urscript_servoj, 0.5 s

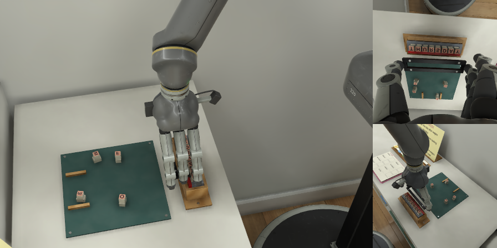R joints 28 39 7 116 -18 29 -103, 504 -172 107, 1 0 -100, 11 99 0, 151, tips 0 -89 176, 30 98 175, 0 85 179, -30 96 176. Torso joints 860. Camera 749 579 1001, -24 -65 -72, -94 33 1
servoj([0.4829, 0.6790, 0.1302, 2.0280, -0.3181, 0.5104, -1.7993])
rq_move(3)
set_thumb([0.000, -0.089, 0.176])
set_index([0.030, 0.098, 0.175])
set_middle([0.000, 0.085, 0.179])
set_ring([-0.030, 0.096, 0.176])
set_torso([0.860])

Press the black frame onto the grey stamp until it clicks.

servoj([0.5024, 0.6658, 0.1204, 2.1196, -0.3127, 0.4261, -1.7788])
rq_move(27)
set_thumb([0.000, -0.076, 0.180])
set_index([0.030, 0.095, 0.176])
set_middle([0.000, 0.066, 0.183])
set_ring([-0.030, 0.095, 0.177])
